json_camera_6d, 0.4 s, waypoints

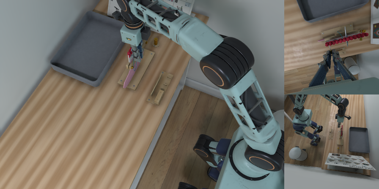R -14 -150 1015, 7 47 88, 42 -81 40, 8. Base. Camera 1825, -3 -45 -89
{"arm": {"position": [-0.014, -0.150, 1.015], "rotation": [-0.905, -0.345, 0.251, 0.421, -0.815, 0.399], "gripper": 0.008}, "base": [0.000, 0.000, 0.000]}

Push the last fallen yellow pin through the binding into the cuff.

{"arm": {"position": [-0.021, -0.153, 1.016], "rotation": [-0.904, -0.344, 0.252, 0.421, -0.814, 0.399], "gripper": 0.000}, "base": [0.000, 0.000, 0.000]}
